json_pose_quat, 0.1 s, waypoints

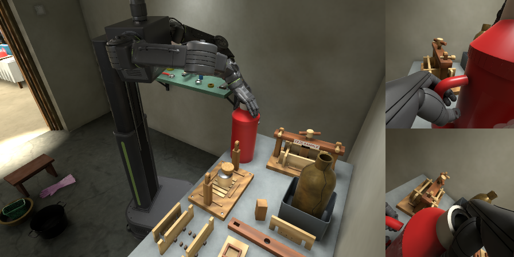R 516 -35 264, 2 0 -100, 91 -41 2, 81, tips 13 -13 102, 18 88 104, 3 87 106, -11 88 102, -23 85 87. L 536 45 143, -18 -72 -67, -97 24 0, 12, tips 13 -27 104, 18 -51 106, 3 -52 105, -10 -52 102, -23 -53 92. Base. Camera 546 -929 769, -25 79 -56, 96 27 -5
{"right": {"position": [0.516, -0.035, 0.264], "rotation": [0.006, 0.839, 0.544, 0.007], "gripper": 0.081, "thumb": [0.013, -0.013, 0.102], "index": [0.018, 0.088, 0.104], "middle": [0.003, 0.087, 0.106], "ring": [-0.011, 0.088, 0.102], "little": [-0.023, 0.085, 0.087]}, "left": {"position": [0.536, 0.045, 0.143], "rotation": [0.322, 0.561, -0.720, 0.251], "gripper": 0.012, "thumb": [0.013, -0.027, 0.104], "index": [0.018, -0.051, 0.106], "middle": [0.003, -0.052, 0.105], "ring": [-0.010, -0.052, 0.102], "little": [-0.023, -0.053, 0.092]}, "base": [0.000, 0.000, 0.000]}

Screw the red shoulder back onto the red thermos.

{"right": {"position": [0.516, -0.034, 0.248], "rotation": [0.001, 0.839, 0.543, 0.008], "gripper": 0.074, "thumb": [0.015, -0.005, 0.104], "index": [0.017, 0.074, 0.107], "middle": [0.004, 0.074, 0.107], "ring": [-0.010, 0.087, 0.102], "little": [-0.024, 0.086, 0.086]}, "left": {"position": [0.537, 0.045, 0.142], "rotation": [0.323, 0.561, -0.720, 0.251], "gripper": 0.011, "index": [0.018, -0.050, 0.105], "middle": [0.003, -0.053, 0.105], "little": [-0.022, -0.052, 0.092]}}
